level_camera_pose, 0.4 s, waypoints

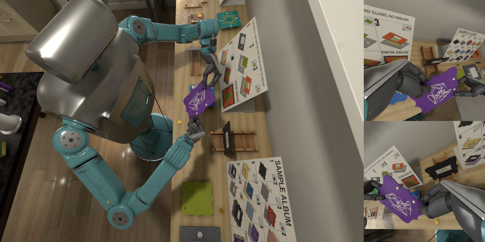R 7 660 232, -15 33 93, 74 67 -12, 0, tips 16 41 123, 21 52 125, 6 52 125. L 61 625 361, -47 44 -76, -76 -64 10, 0, tips 16 -40 123, 21 -52 124, 4 -51 125. Base. Camera 1718, -6 95 32, 100 6 0
R502665308485533593574567488000t500500500i500500500m500500500 L515656340453544424424436510000t500500500i500500500m500500500 B500500500

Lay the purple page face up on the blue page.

Rt504532482i498477488m499488493 L515656340453544424424436510002t500504500i500497500m500496500
